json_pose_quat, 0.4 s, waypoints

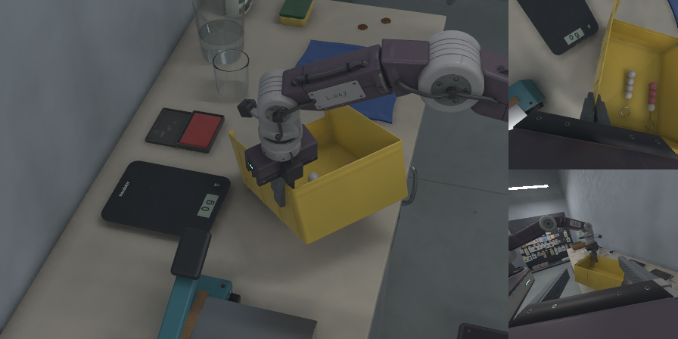R 418 -224 314, 34 94 -7, 94 -34 1, 110. L 575 222 140, 3 -16 -99, -71 -70 9, 3. Camera 289 1208 1209, 23 -68 -70, -96 -29 -4
{"right": {"position": [0.418, -0.224, 0.314], "rotation": [0.389, -0.596, -0.424, -0.560], "gripper": 0.110}, "left": {"position": [0.575, 0.222, 0.140], "rotation": [0.067, 0.921, -0.381, 0.044], "gripper": 0.003}}

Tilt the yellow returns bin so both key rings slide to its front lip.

{"right": {"position": [0.417, -0.225, 0.313], "rotation": [0.389, -0.596, -0.424, -0.561]}, "left": {"position": [0.585, 0.214, 0.158], "rotation": [0.066, 0.925, -0.375, 0.009], "gripper": 0.000}}
